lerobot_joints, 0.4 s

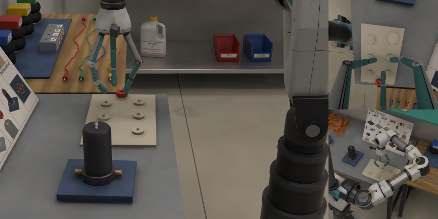R joints 111 32 -105 104 -79 80 -94, 477 -43 99, 0 0 -100, 96 -28 0, 45, tips 0 -29 200, 25 14 199, -25 14 199. Torso joints 279. Base. Camera 250 1069 606, 8 -89 -45, -99 -10 2
{"j1.pos": 110.7, "j2.pos": 32.4, "j3.pos": -105.4, "j4.pos": 104.3, "j5.pos": -79.5, "j6.pos": 80.1, "j7.pos": -94.2, "grip.pos": 26, "thumb_x.pos": 0.0, "thumb_y.pos": -28.9, "thumb_z.pos": 199.9, "index_x.pos": 24.9, "index_y.pos": 14.4, "index_z.pos": 199.3, "middle_x.pos": -24.8, "middle_y.pos": 14.4, "middle_z.pos": 199.5, "t1.pos": 278.6, "forward.pos": 0.0, "left.pos": 0.0, "turn_left.pos": 0.0}

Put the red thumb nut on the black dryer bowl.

{"j1.pos": 108.6, "j2.pos": 47.0, "j3.pos": -107.7, "j4.pos": 107.7, "j5.pos": -84.0, "j6.pos": 80.4, "j7.pos": -113.1, "grip.pos": 26, "thumb_x.pos": 0.0, "thumb_y.pos": -29.1, "thumb_z.pos": 199.9, "index_x.pos": 25.2, "index_y.pos": 14.7, "index_z.pos": 199.4, "middle_x.pos": -25.1, "middle_y.pos": 14.7, "middle_z.pos": 199.5, "t1.pos": 280.2, "forward.pos": 0.0, "left.pos": 0.0, "turn_left.pos": 0.0}
